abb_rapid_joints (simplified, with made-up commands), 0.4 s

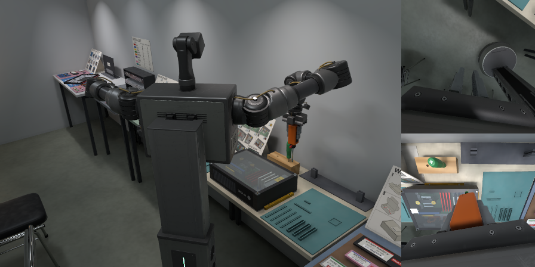R joints 113 55 -124 114 -71 6 -6, 460 -399 306, 1 0 -100, -46 -89 -1, 42. L joints 94 59 -114 131 -73 -11 133, 369 365 232, 0 0 -100, -44 -90 0, 20. Torso joints 880. Base. Camera -1128 -417 1054, 87 28 -42, 27 -96 -7
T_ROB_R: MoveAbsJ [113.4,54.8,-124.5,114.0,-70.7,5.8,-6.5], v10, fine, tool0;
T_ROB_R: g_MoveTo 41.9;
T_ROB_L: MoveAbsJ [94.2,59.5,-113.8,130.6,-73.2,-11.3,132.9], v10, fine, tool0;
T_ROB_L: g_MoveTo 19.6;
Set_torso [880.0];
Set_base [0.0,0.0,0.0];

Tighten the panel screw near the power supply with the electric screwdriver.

T_ROB_R: MoveAbsJ [112.5,61.5,-125.7,121.1,-71.1,0.9,-8.9], v150, fine, tool0;
T_ROB_R: g_MoveTo 31.9;
T_ROB_L: MoveAbsJ [94.1,59.6,-113.8,130.4,-73.1,-11.4,132.6], v10, fine, tool0;
Set_base [0.1,0.0,0.0];
